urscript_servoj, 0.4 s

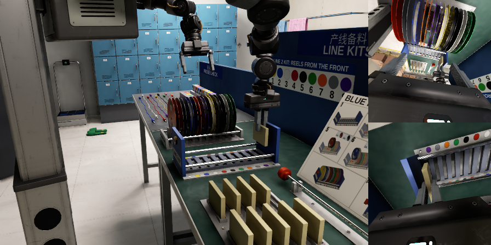R joints 77 3 -115 57 -61 3 71, 580 -102 110, -1 0 -100, -97 24 1, 10. L joints 92 42 -107 95 -55 23 43, 524 217 292, -12 -48 -87, 97 -24 0, 110. Torso joints 923. Base. Camera -99 -819 413, 45 85 -28, 88 -47 -3
servoj([1.3481, 0.0582, -2.0105, 0.9979, -1.0719, 0.0519, 1.2455]) # right
rq_move(231) # right
servoj([1.6137, 0.7417, -1.8615, 1.6563, -0.9643, 0.4096, 0.7430]) # left
rq_move(0) # left
set_torso([0.923])
set_base([0.000, 0.000, 0.0000])

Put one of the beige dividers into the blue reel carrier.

servoj([1.3019, 0.0341, -2.0302, 0.9220, -1.0352, 0.0528, 1.2096]) # right
rq_move(255) # right
servoj([1.6132, 0.7425, -1.8617, 1.6553, -0.9638, 0.4109, 0.7414]) # left
set_base([0.000, 0.000, 0.0001])
